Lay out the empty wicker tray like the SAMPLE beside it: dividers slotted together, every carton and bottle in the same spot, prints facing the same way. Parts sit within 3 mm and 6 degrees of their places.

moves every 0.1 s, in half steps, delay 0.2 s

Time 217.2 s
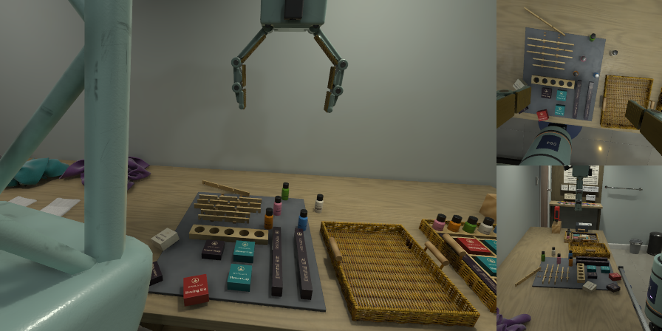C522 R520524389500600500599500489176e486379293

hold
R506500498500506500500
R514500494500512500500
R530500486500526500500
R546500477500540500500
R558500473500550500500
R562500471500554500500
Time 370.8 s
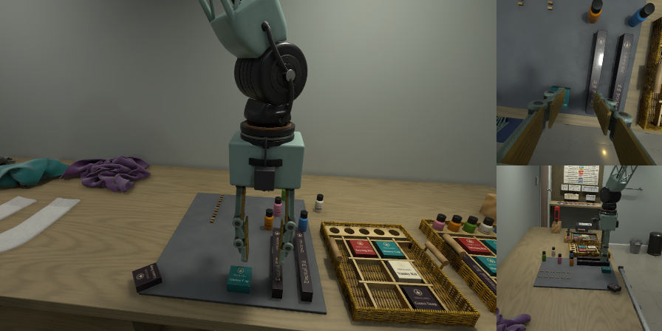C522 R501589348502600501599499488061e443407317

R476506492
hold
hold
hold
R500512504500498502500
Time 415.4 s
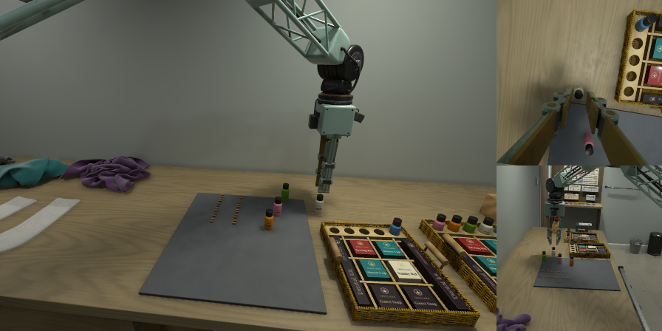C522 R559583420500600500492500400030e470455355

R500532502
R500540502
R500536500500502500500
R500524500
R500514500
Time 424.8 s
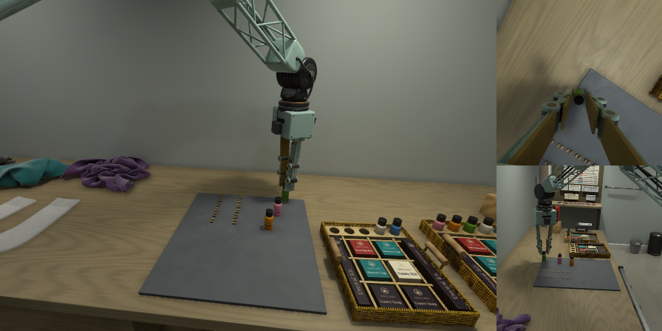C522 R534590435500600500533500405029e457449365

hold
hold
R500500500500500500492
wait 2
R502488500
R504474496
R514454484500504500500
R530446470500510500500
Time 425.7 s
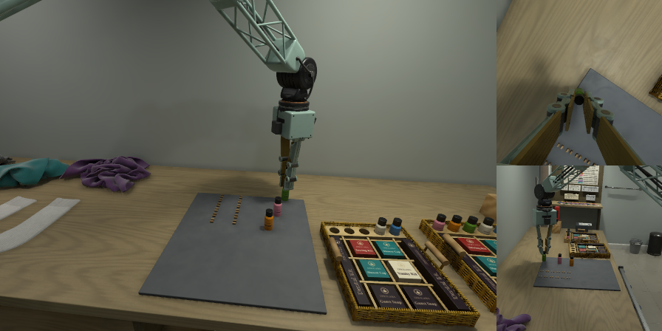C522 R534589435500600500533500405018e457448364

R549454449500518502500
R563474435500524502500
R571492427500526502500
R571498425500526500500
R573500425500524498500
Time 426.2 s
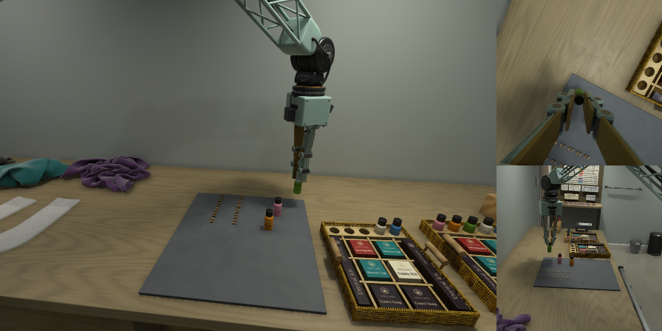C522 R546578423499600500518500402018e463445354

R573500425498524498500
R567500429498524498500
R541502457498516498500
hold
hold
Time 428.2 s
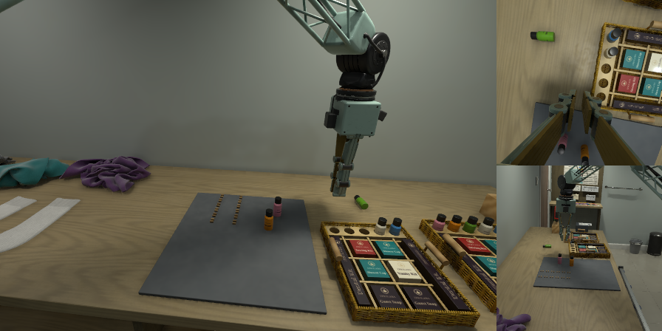C522 R564578403500600500495500400013e472448345

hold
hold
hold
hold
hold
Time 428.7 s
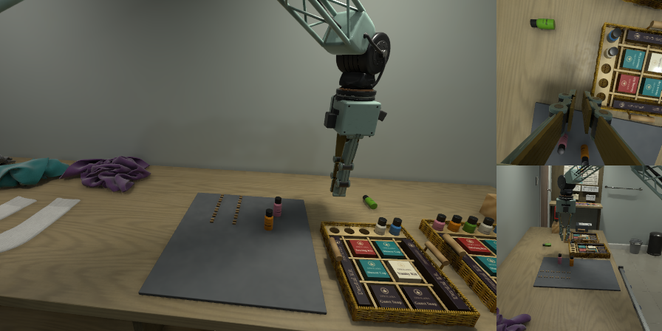C522 R564578403500600500495500400013e472448345

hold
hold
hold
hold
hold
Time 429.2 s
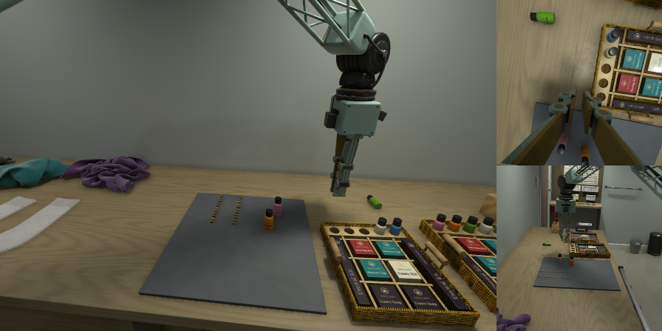C522 R564578403500600500495500400013e472448345

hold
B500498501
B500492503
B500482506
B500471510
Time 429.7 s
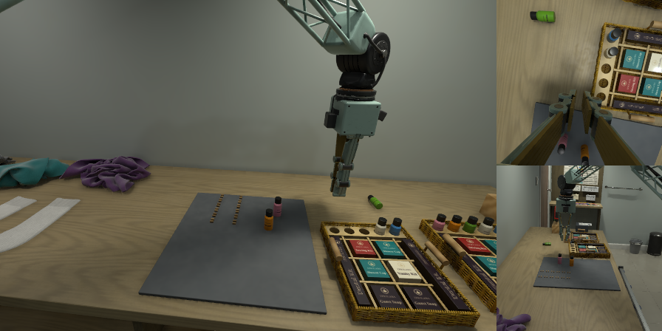C522 R565578404501600500496500400013e473448345

B500461514
B499452517
B498445520
B498440522
B497438523
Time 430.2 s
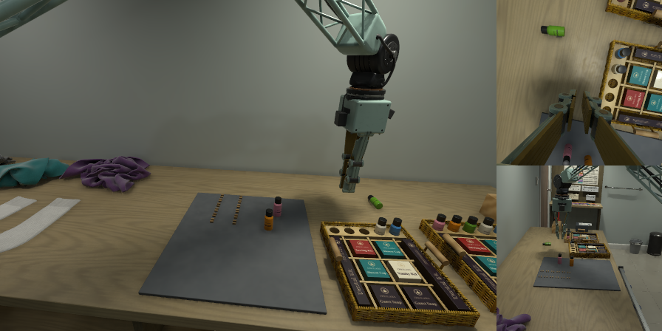C522 R577578411501600500500500400013e490448349

B495436523
B494436523
B493439522
B493444521
B493450518
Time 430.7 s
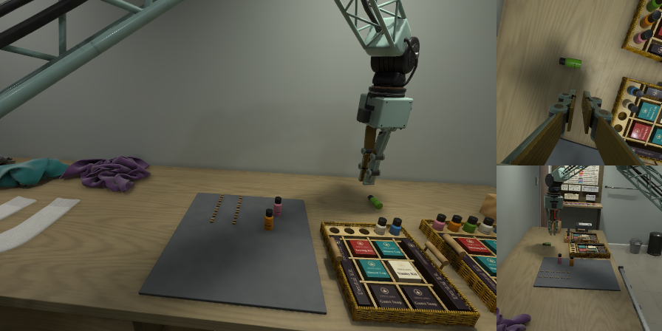C522 R597578424500600500509500400013e516448354

B493457516
B494466512
B496476509
B498487505
hold
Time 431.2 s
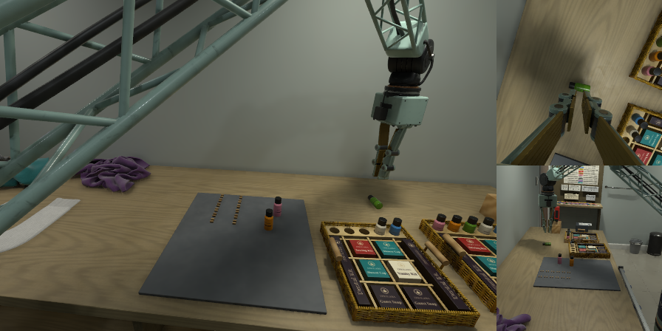C522 R611578432500600500515500401013e532449357

hold
hold
hold
hold
R500500500500494500500
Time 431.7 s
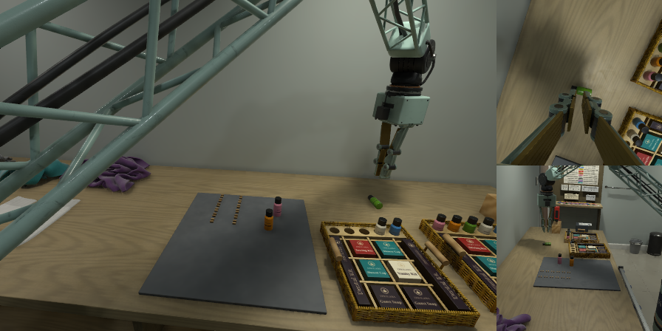C522 R611578433500600500515500401013e532448357

R500500498500488500525
R500500498500478500500
R500500498500470500500
R498502498500466500500
R498504496500464500500
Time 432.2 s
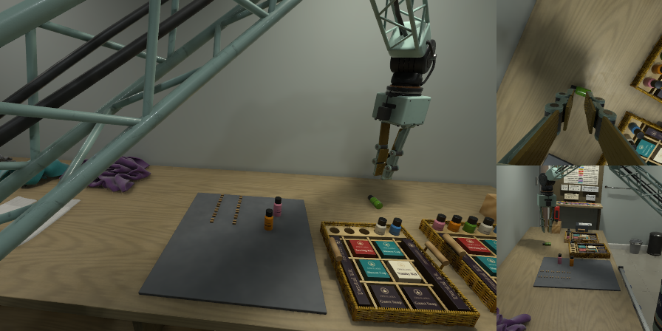C522 R611578432500600500530500405037e532448357

R500506496500464500500
R500508496500464500500
R500510496500464500500
R498512496500464500500
R498514496500464500500
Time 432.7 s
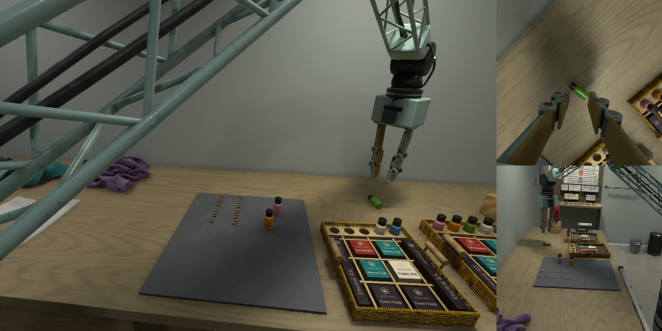C522 R611580432500600501561500420038e532448357

R498516498500464500500
R500518498500464500500
R500520496500464500500
R500518496500464500500
R500516496500464500500
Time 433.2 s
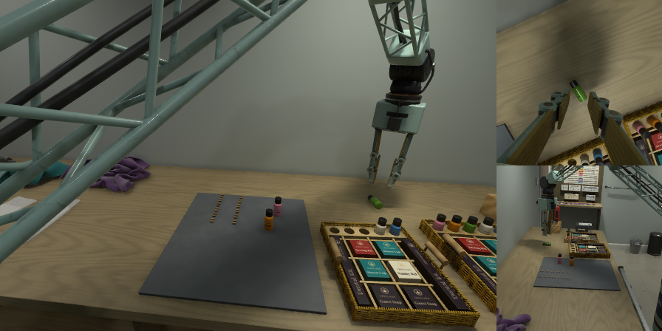C522 R611585431500600500584500445038e533449357

R500514498500464500500
R498514496500464500500
R498510496500464498500
R500510496500464498500
R498506498500464500500
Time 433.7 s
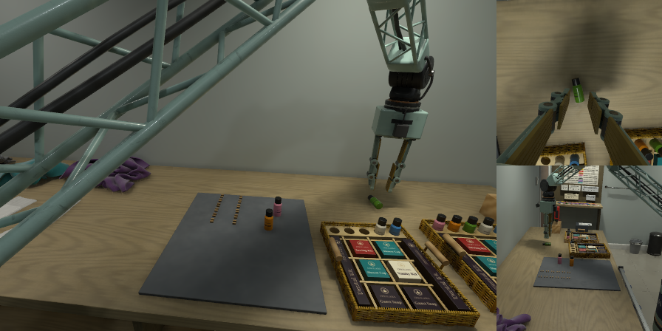C522 R611589430500600500598500480038e534450357

R500506498500468500500
R500504498500476500500
R500502498500484500500
hold
hold
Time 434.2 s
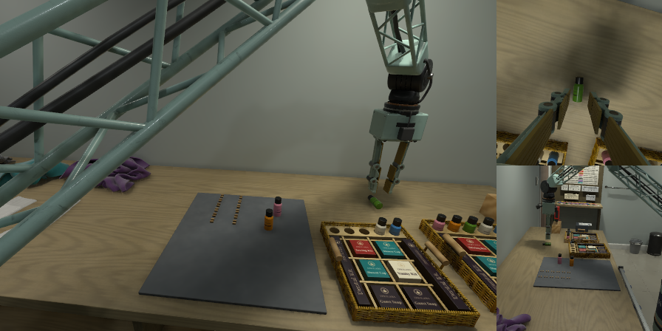C522 R610590429500600500600500503038e534451357

R500500500
hold
R500504500
R498520502
R496538502500498500500
R498548502
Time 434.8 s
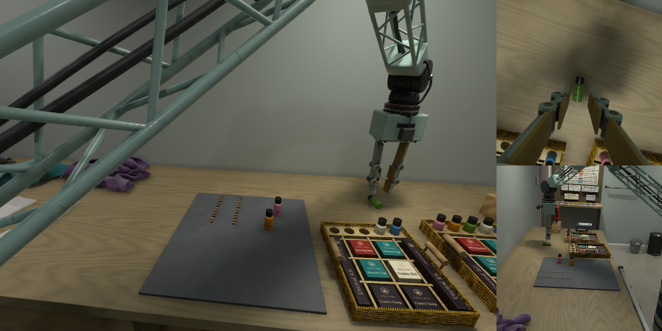C522 R610591429500600500600500503038e534451358

R500542500
R500532500
R500518500
hold
hold
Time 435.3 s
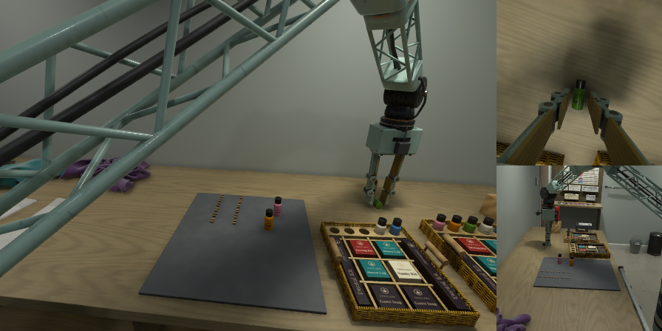C522 R610601429500600500600500504038e536456360

hold
R498500500500500500478
hold
R500502500
hold
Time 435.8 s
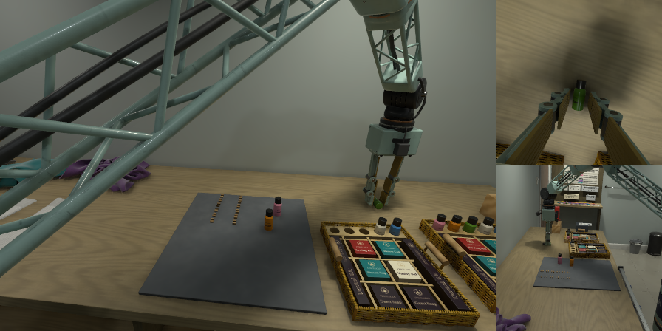C522 R610601429500600500600500504036e536456360

hold
hold
hold
R500500500500500500490
hold
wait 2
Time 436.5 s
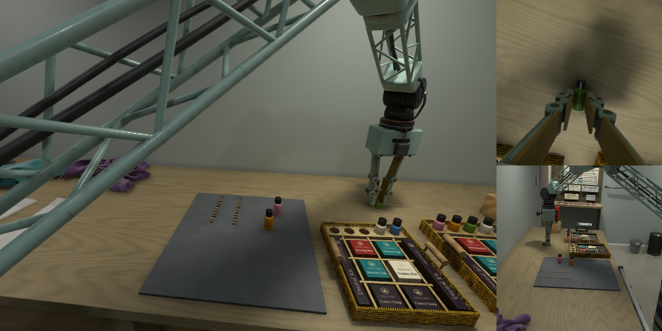C522 R610601429500600500600500504023e536456360

hold
R500484500
R500468500
R494458498500494500500
R490462498498488500500
R482476496498478500500
R476490494498468500500
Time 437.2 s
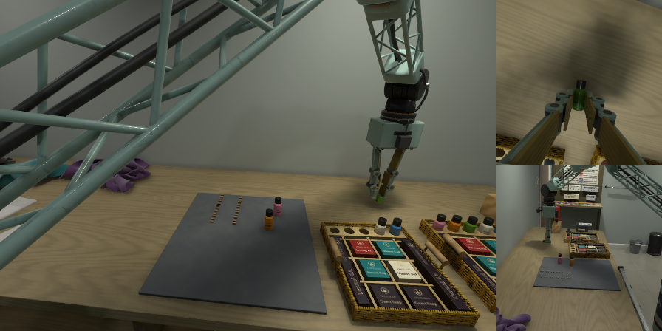C522 R608593429500600500599499511023e534451358

R472500492500464502500
R470502492500464502500
R470498492500464502500
R470498492500464500500
R470500492498464502500
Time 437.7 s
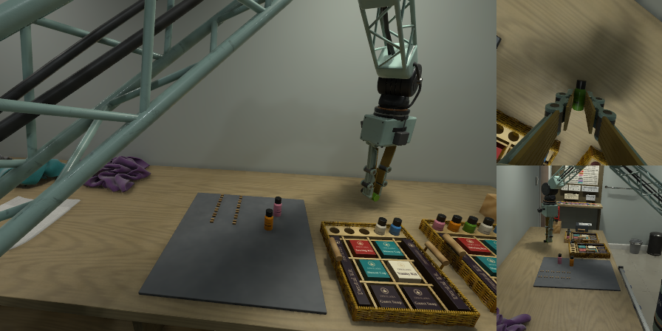C522 R602593427500600500592500540023e530445357

R470500492498462502500
R470500492498464502500
R470498492500464500500
R470500492500464500500
R470500490500464502500
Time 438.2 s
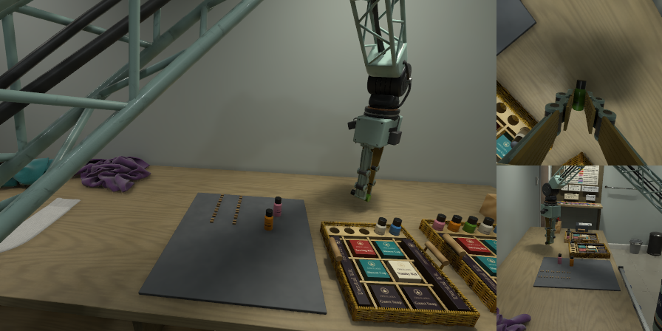C522 R594593425500600500573500569023e525440356

R470498492500464502500
R470500492500462502500
R470500492500462502500
R470500492498464502500
R470498492498464500500
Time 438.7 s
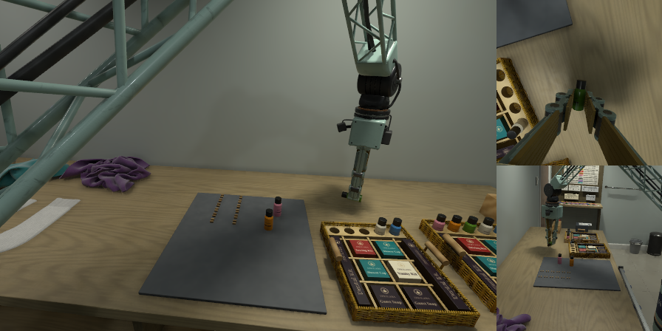C522 R585593423500600500541500591023e521435355

R472500492500464500500
R474508492500468502500
R478516492500474502500
R486524496498482502500
R492524498
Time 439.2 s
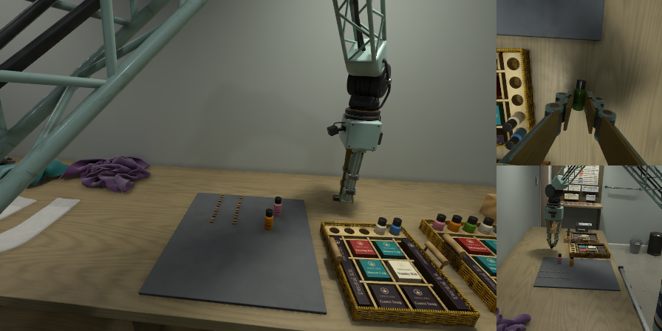C522 R578594421500600500515500599023e518432355

R498518500500498500500
hold
hold
hold
hold
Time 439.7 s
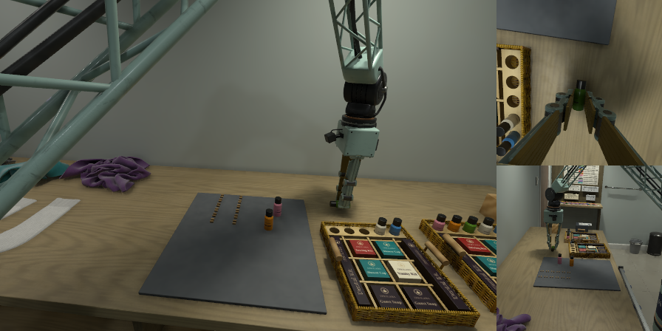C522 R577598421500600500511500599023e518434356

R500502502
R500506502
R500510500500498500500
R500512500
R500512500
R500510500500500500513
R500506500
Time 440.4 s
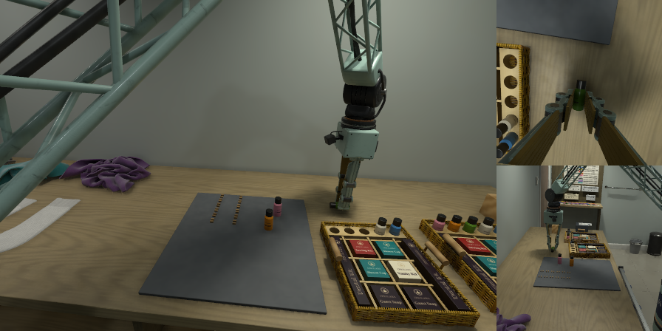C522 R577600421500600500510500599023e519435357

hold
hold
hold
hold
R500484500
R498468500
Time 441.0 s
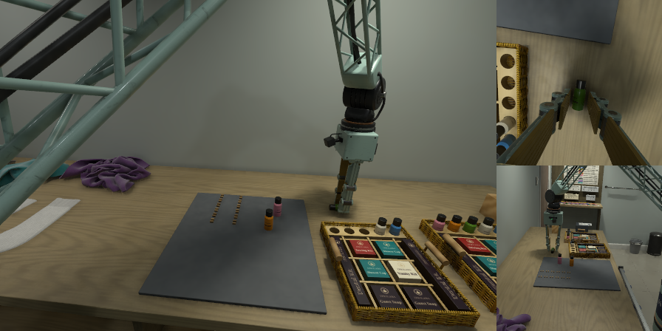C522 R577601421500600500510500599036e519436357

R496452500500500494500
R494454500498500486497
R490468500496500476500
R488488500496500468500
R484500502495500466500
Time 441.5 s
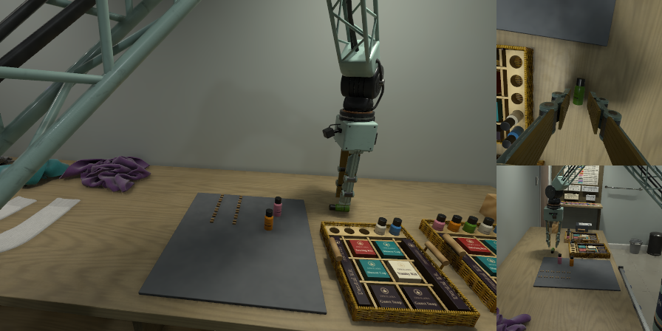C522 R576592421506600500511500599036e512428355

R484500502495500464500
R486500502493500466500
R486500502493500466500
R486500502493500466500
R484498502495500466500
